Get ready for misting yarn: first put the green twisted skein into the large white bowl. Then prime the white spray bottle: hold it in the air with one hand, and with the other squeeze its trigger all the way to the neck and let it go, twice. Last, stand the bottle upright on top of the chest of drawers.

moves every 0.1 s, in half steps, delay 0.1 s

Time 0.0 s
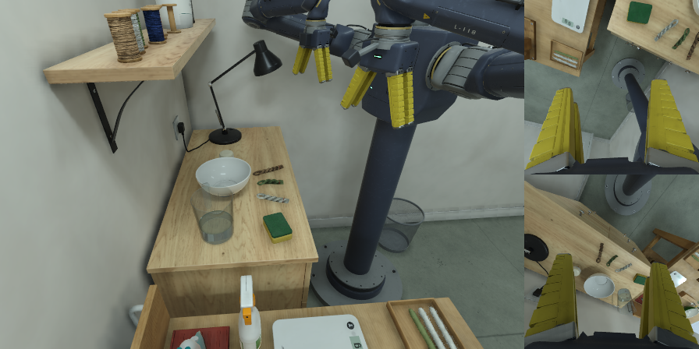C534 R540565492500600500553500415110e493519563 L559560392500600500446500584110e623524338

hold
Re505484505
Re515460516
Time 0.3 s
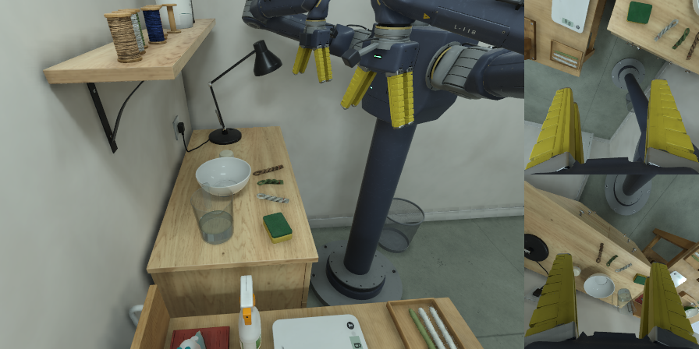C534 R540565492500600500553500415110e493519563 L559560392500600500446500584110e623524338

Re522444520
Re526440521
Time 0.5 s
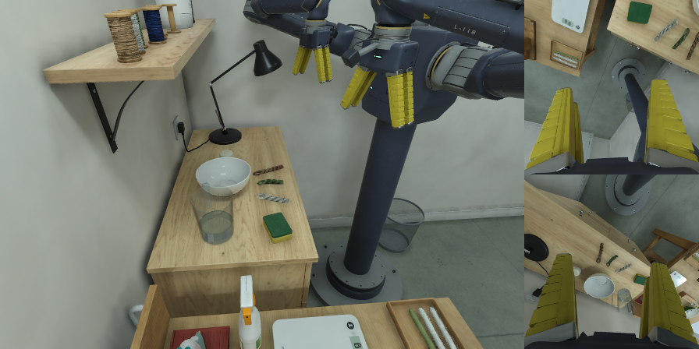C534 R540565492500600500553500415110e494515564 L559560392500600500446500584110e623524338

Re528442519
Re531442518
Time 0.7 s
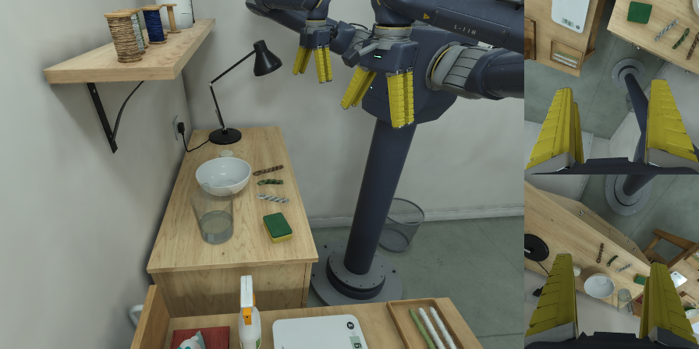C534 R540565492500600500553500415110e497508566 L559560392500600500446500584110e623524338

Re534440514
Re536440513
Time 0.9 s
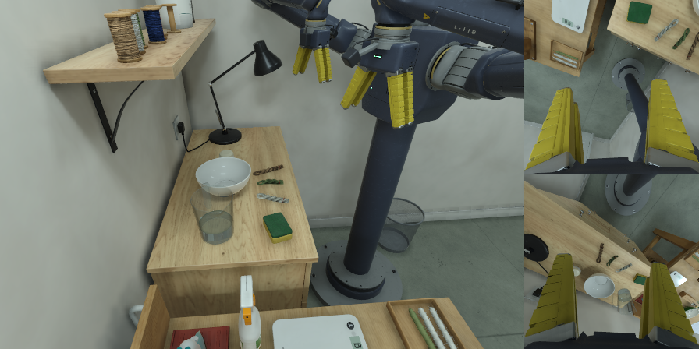C534 R540565492500600500553500415110e500502568 L559560392500600500446500584110e623524338

Re537442509
Re539442507
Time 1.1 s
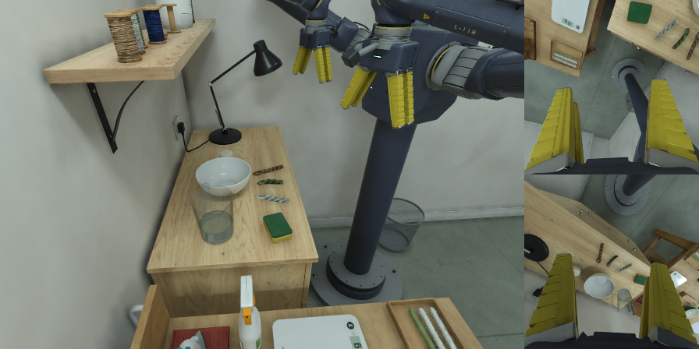C534 R540565492500600500553500415110e504495570 L559560392500600500446500584110e623524338

Re542442504
Re543444502
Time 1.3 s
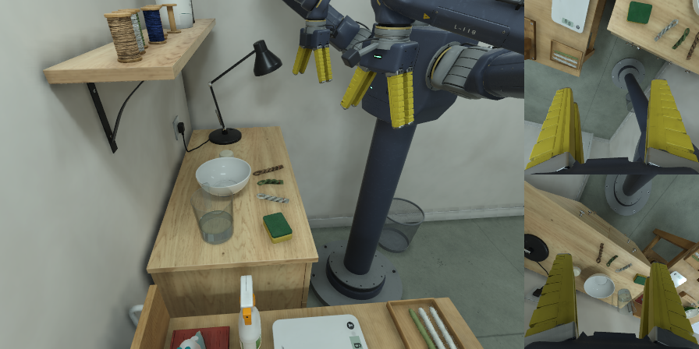C534 R540565492500600500553500415110e508489570 L559560392500600500446500584110e623524338

hold
Re510488500
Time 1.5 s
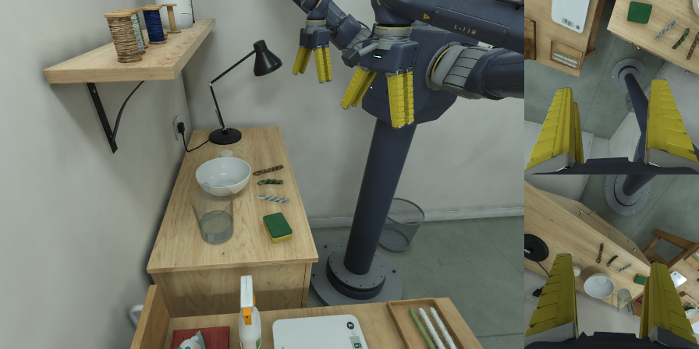C534 R540565492500600500553500415110e513482570 L559560392500600500446500584110e623524338

hold
hold
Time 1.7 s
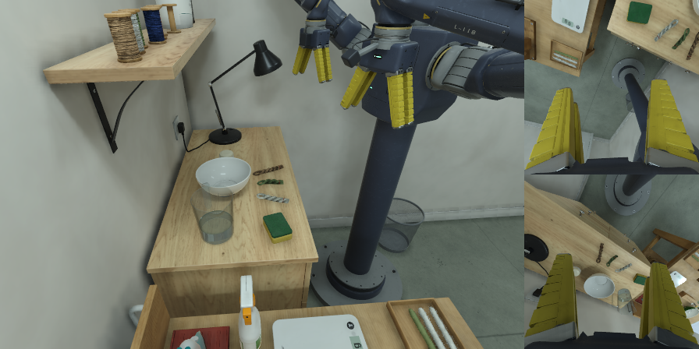C534 R540565492500600500553500415110e514481570 L559560392500600500446500584110e623524338

R493514494500504500497
R484532488500508500491
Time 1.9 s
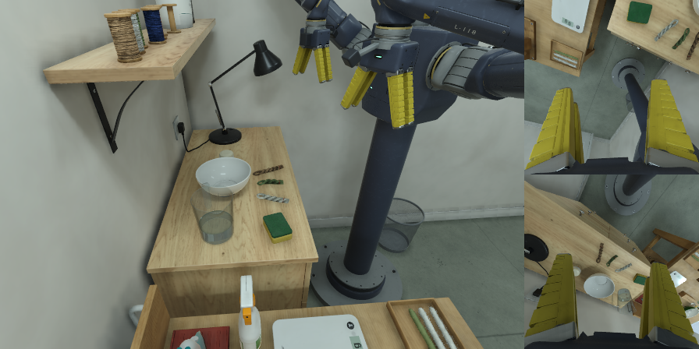C534 R540565492500600500553500415110e515481570 L559560392500600500446500584110e623524338

R474554479500512500500
R468572472500516500484
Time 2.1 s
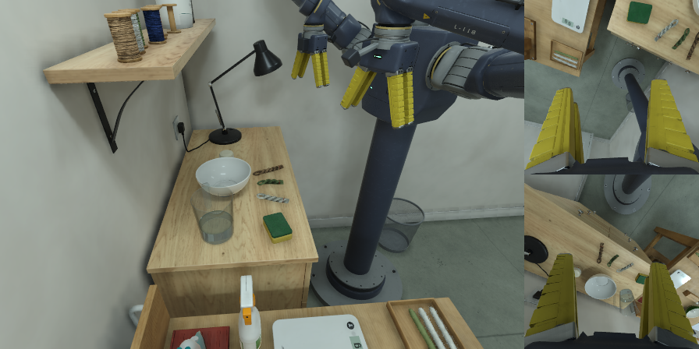C534 R537570490500600500550500413105e513483569 L559560392500600500446500584110e623524338

R462582468500520500500e466538453
R459586466500520502491
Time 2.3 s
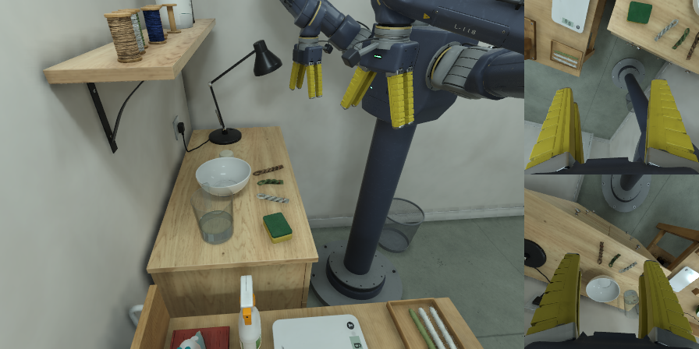C534 R534579487501600500544500410093e509487564 L559560392500600500446500584110e623524338

R459588466500520502500
R459590466498522501492
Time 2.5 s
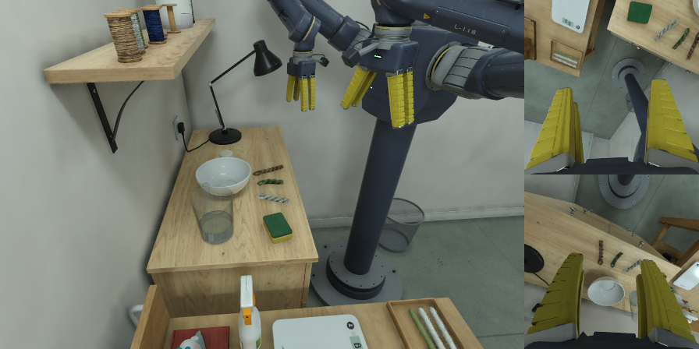C534 R529588483500600501537500407086e505491558 L559560392500600500446500584110e623524338

R457590465498522501500
R459590466500522502491
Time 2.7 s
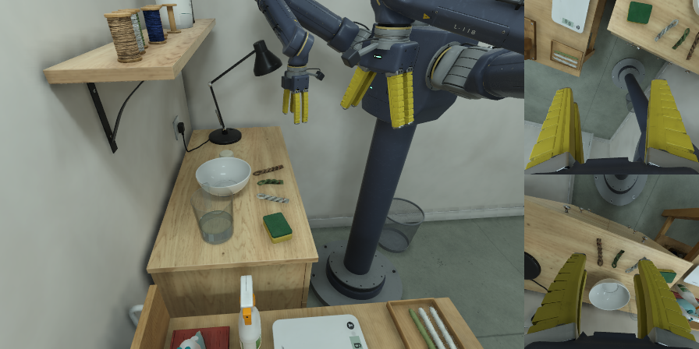C534 R525598479501600500528500404079e501498553 L559560392500600500446500584110e623524338

R459588466500522502500
R459588466498520501490e477560458
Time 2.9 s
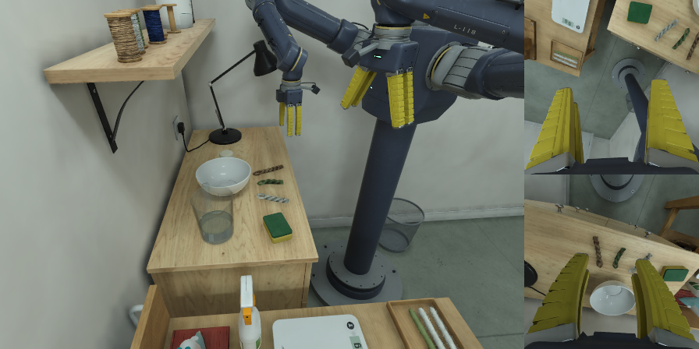C534 R520608475501600501520501402071e498505548 L559560392500600500446500584110e623524338

R457588465498520501500
R457588465500520502492
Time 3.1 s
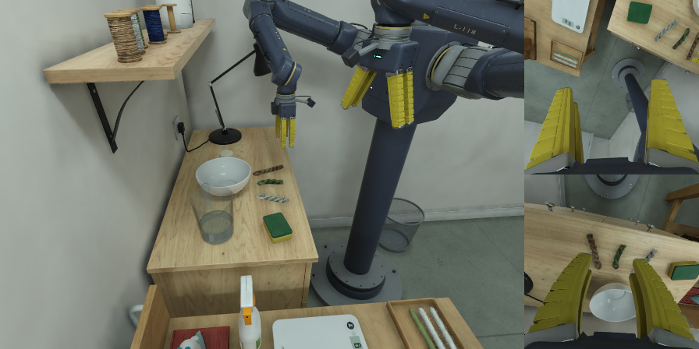C534 R515618471501600500513500401064e495512543 L559560392500600500446500584110e623524338

R460582468500520502500
R466574471498518501497
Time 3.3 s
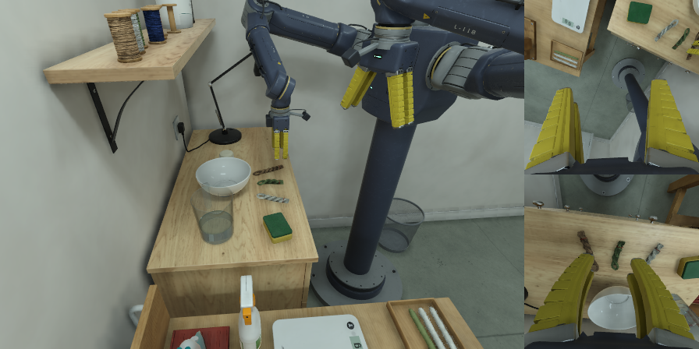C534 R511628468501600501505501400058e493519538 L559560392500600500446500584110e623524338

R474556478498514501500
R483536486498508501500
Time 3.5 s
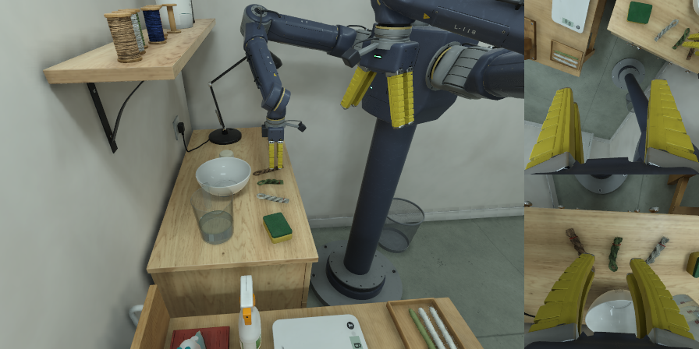C534 R507635465501600501499501400056e492526535 L559560392500600500446500584110e623524338

R492516492500504502500
hold
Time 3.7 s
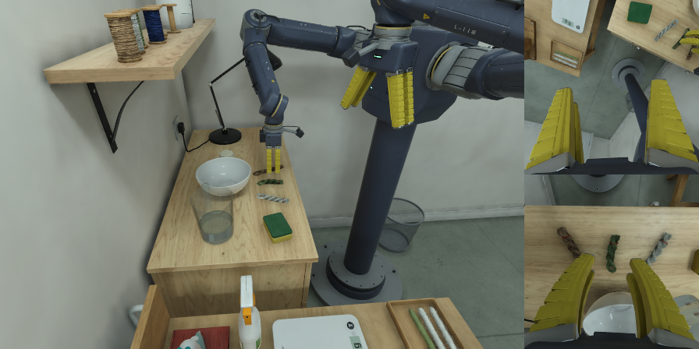C534 R506638463500600500496500400056e491530533 L559560392500600500446500584110e623524338

hold
hold
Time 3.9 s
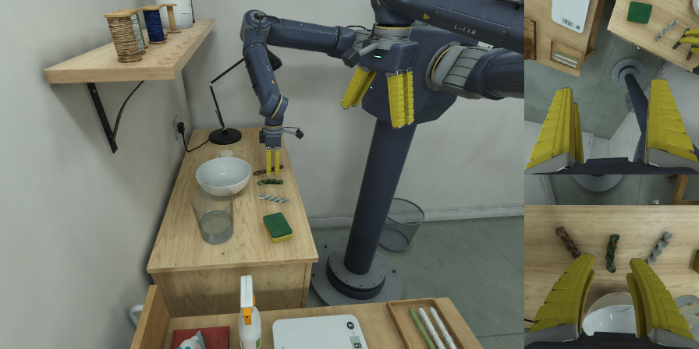C534 R506639463500600500496500400056e491531533 L559560392500600500446500584110e623524338

R500512502
R500526502
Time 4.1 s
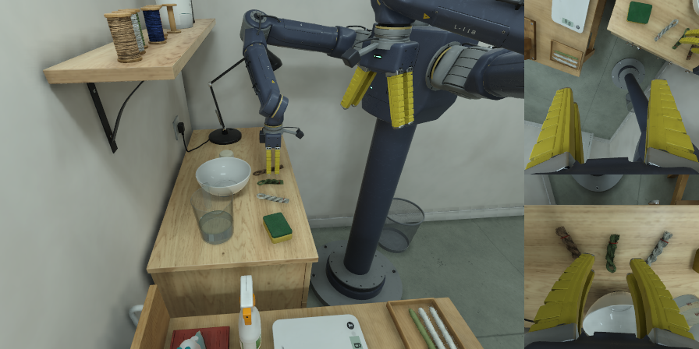C534 R506639463500600500496500400056e491531533 L559560392500600500446500584110e623524338

R500538500
R500546500
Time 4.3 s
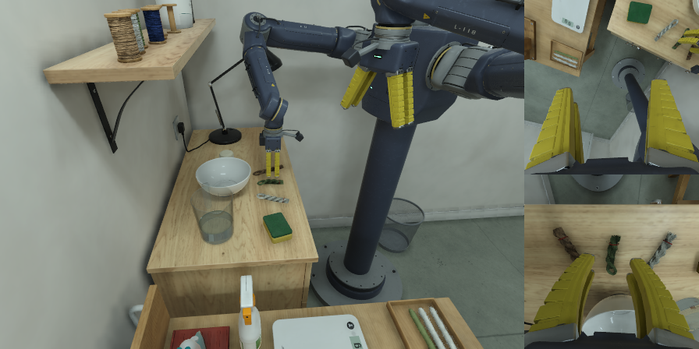C534 R506642463500600500496500400056e491533532 L559560392500600500446500584110e623524338

R498550500498502500500
R498548500
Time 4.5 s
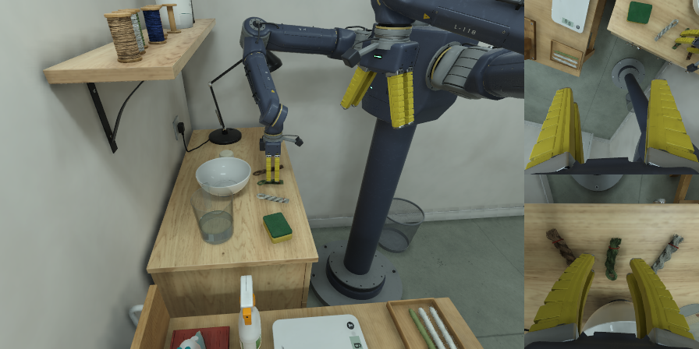C534 R506648463500600500496500400056e491536531 L559560392500600500446500584110e623524338

R500538502
R500526500
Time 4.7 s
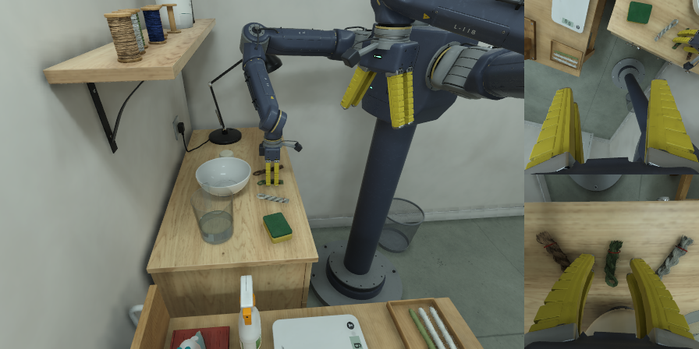C534 R506653463500600500495500400056e490541531 L559560392500600500446500584110e623524338

R500514500
hold
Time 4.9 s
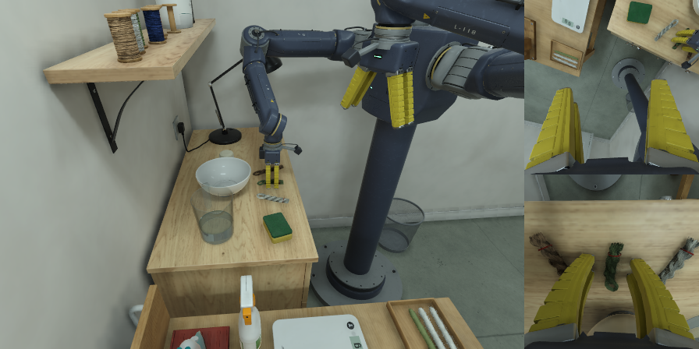C534 R505655463500600500495500400056e490543530 L559560392500600500446500584110e623524338

hold
R500498500500500500460
R500498500500500500460
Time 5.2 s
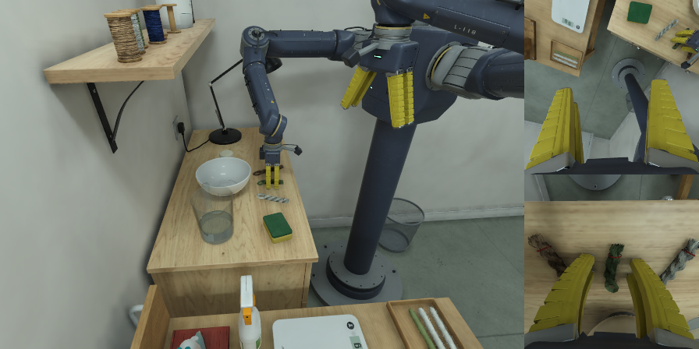C534 R506655463500600500495500400056e490543530 L559560392500600500446500584110e623524338

R500500500500500500460
R500500500500500500460
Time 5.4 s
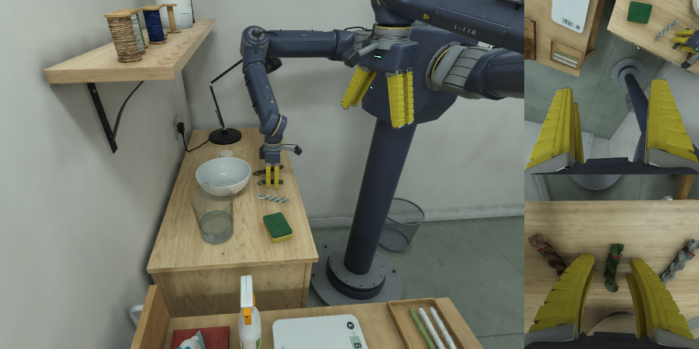C534 R505655463500600500495500400054e490543530 L559560392500600500446500584110e623524338

R500500500500500500460
R500500500500500500467
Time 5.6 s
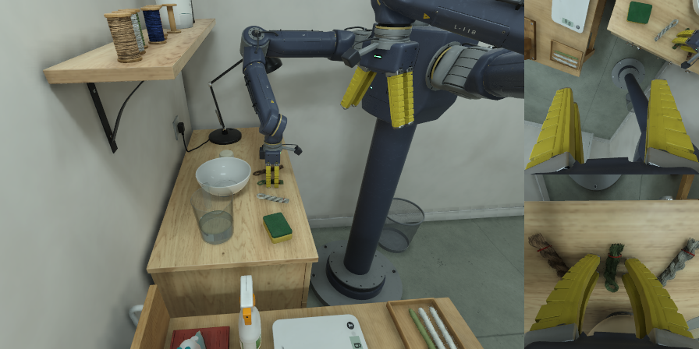C534 R505655463500600500495500400032e490543530 L559560392500600500446500584110e623524338

hold
hold
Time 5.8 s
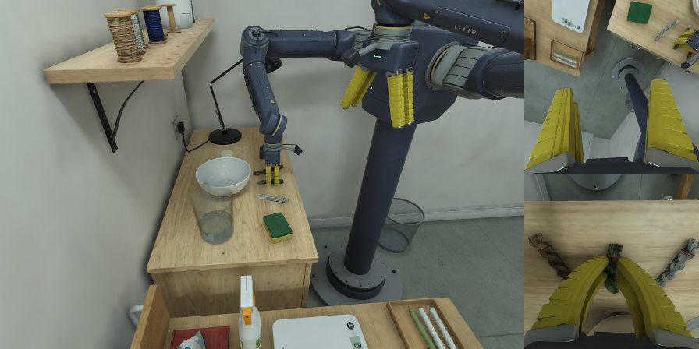C534 R505655463500600500495500400006e490543530 L559560392500600500446500584110e623524338

hold
hold
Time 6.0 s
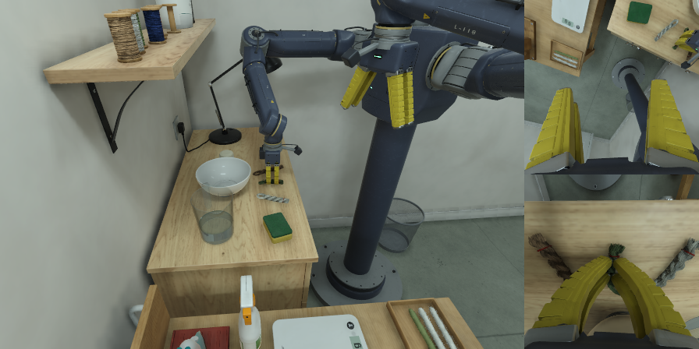C534 R505655463500600500495500400000e490543530 L559560392500600500446500584110e623524338

hold
hold
R498486500
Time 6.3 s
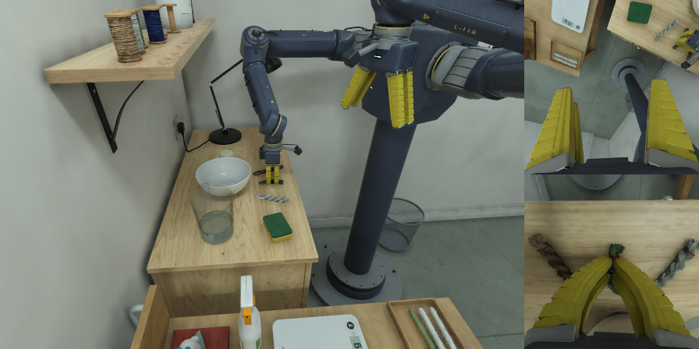C534 R505655463500600500495500400000e490543530 L559560392500600500446500584110e623524338

R496466499
R494444499
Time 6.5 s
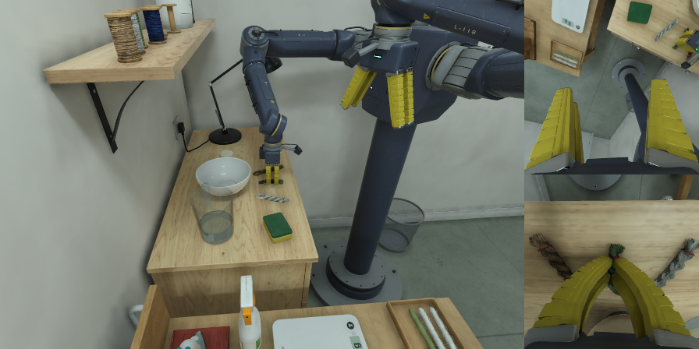C534 R505654463500600500495500400000e490543530 L559560392500600500446500584110e623524338

R490426498
R484414496
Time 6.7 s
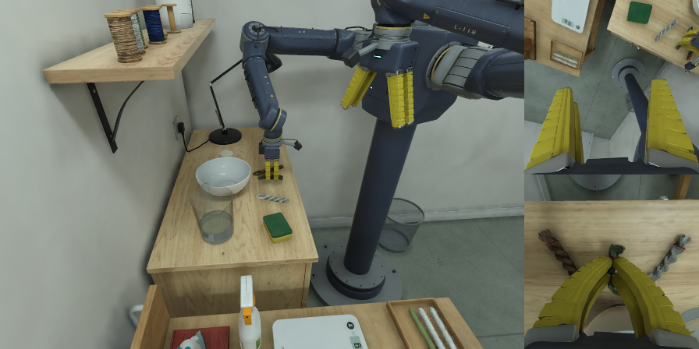C534 R505648463500600499495499400000e490538532 L559560392500600500446500584110e623524338

R475412494
R455422491
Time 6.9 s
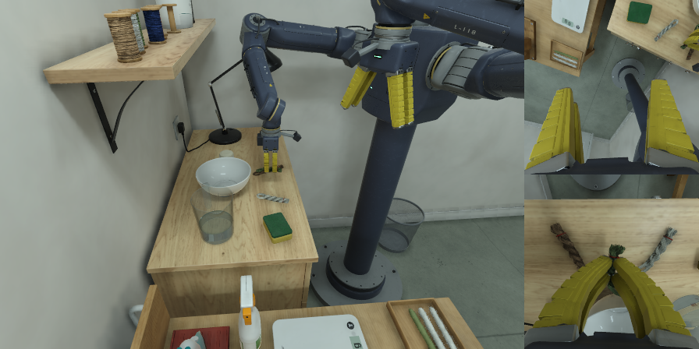C534 R503639463500600499495499400000e491531534 L559560392500600500446500584110e623524338

R435438487
R420464481
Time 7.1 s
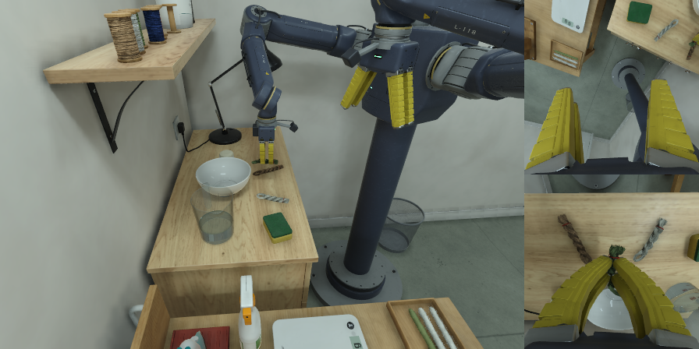C534 R499630462500600499495499400000e492526536 L559560392500600500446500584110e623524338

R410488481
R406504480
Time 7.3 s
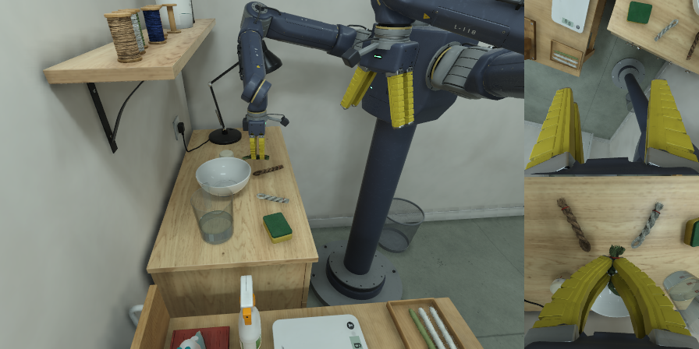C534 R490625460500600499495499400000e492525536 L559560392500600500446500584110e623524338

R408512480
R416514482
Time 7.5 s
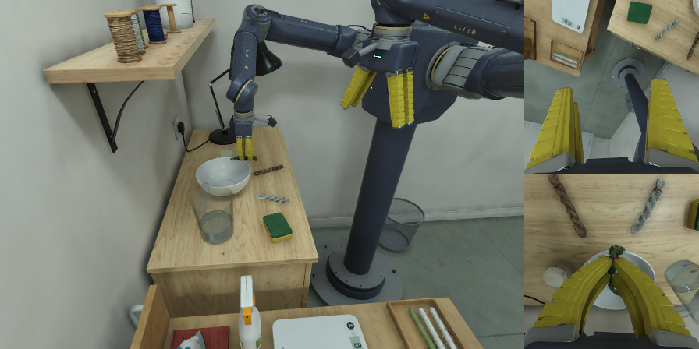C534 R479625458501600500495500400000e492527534 L559560392500600500446500584110e623524338

R424512484501498502500
R443508489
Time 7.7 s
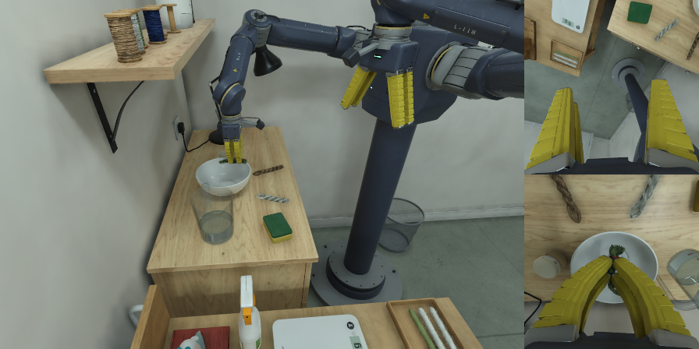C534 R470627456501600500495500400000e492531531 L559560392500600500446500584110e623524338

R465506494500500502500
R482502496
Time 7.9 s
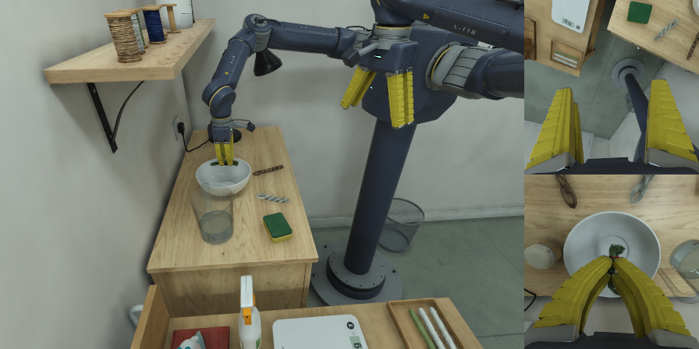C534 R463628454501600500496500400000e492534528 L559560392500600500446500584110e623524339

hold
hold
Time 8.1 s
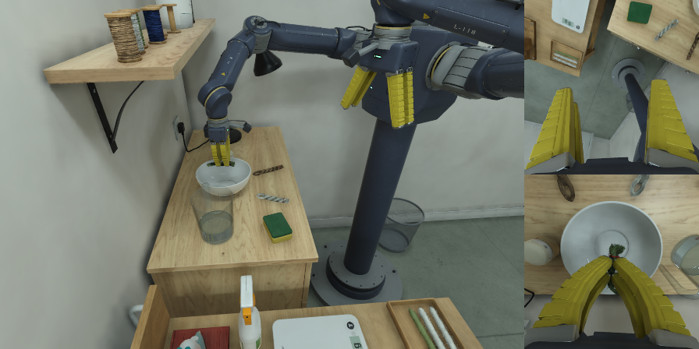C534 R461628454501600500496500400000e492535527 L559560392500600500446500584110e623524338

hold
R500518500
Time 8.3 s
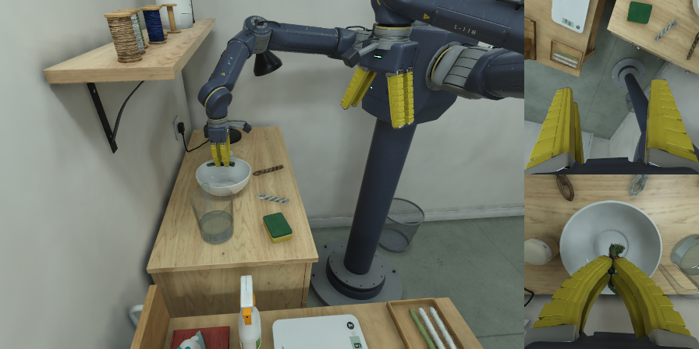C534 R461628454500600500496500400000e492535527 L559560392500600500446500584110e623524338

R500534500
R500552500
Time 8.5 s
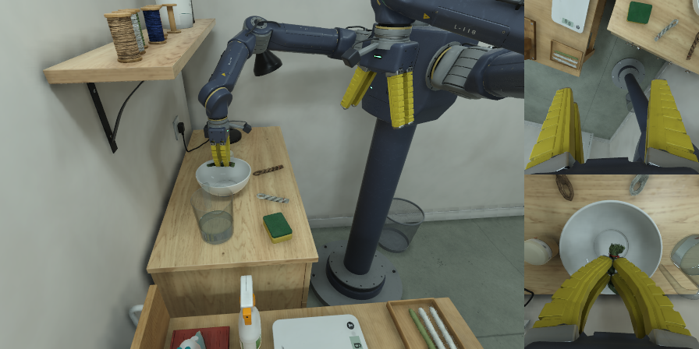C534 R461629454500600500496500400000e492536527 L559560392500600500446500584110e623524338

R500562500
R500568500
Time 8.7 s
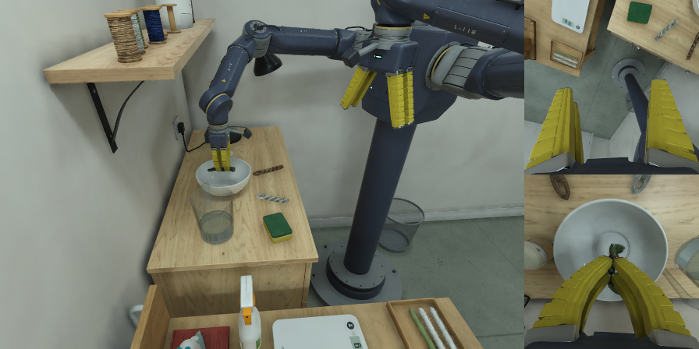C534 R461635454500600500496500400000e491539526 L559560392500600500446500584110e623524338

R500564500
R500552500
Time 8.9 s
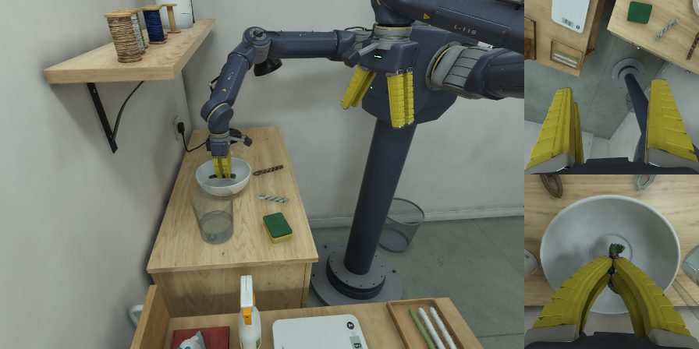C534 R461642454500600500496500400000e491545525 L559560392500600500446500584110e623524338

R500536500500500502538
R500518500
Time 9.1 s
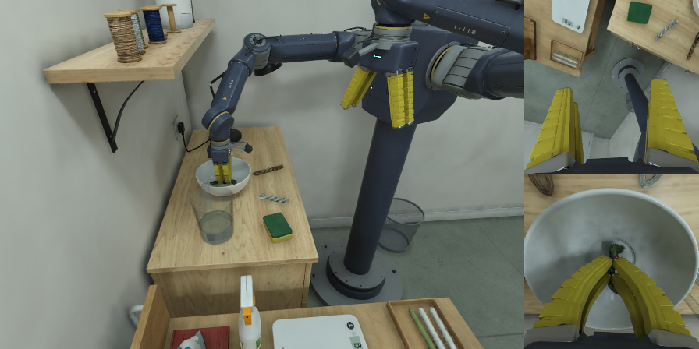C534 R461648454500600500496500400000e491549524 L559560392500600500446500584110e623524338

R500504500
hold
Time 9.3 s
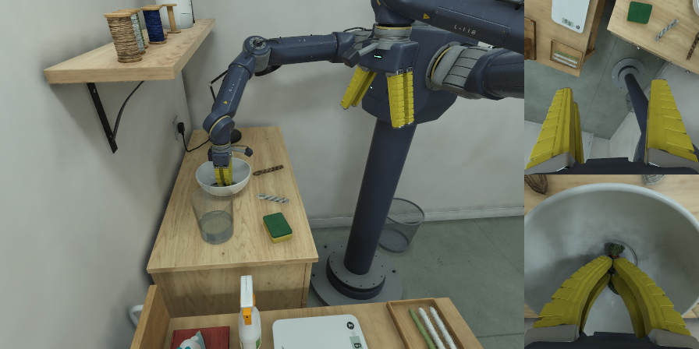C534 R461651454500600500496500400000e491551524 L559560392500600500446500584110e623524338

hold
hold
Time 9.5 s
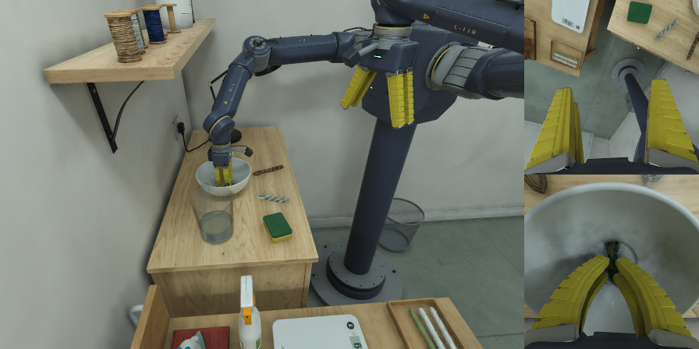C534 R461651454500600500496500400015e491551524 L559560392500600500446500584110e623524338

hold
hold
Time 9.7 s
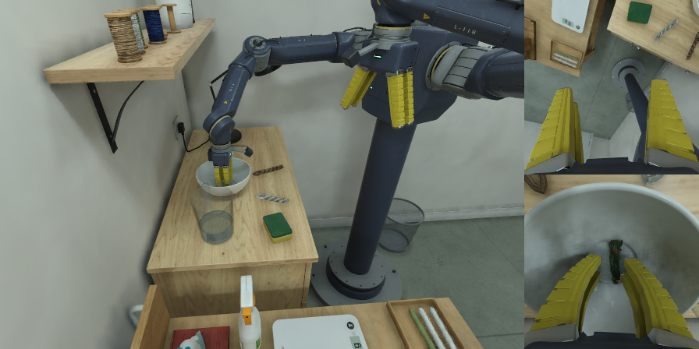C534 R461650454500600500496500400039e491551524 L559560392500600500446500584110e623524338

hold
hold
R500484500e500482498 L490508491498496501500
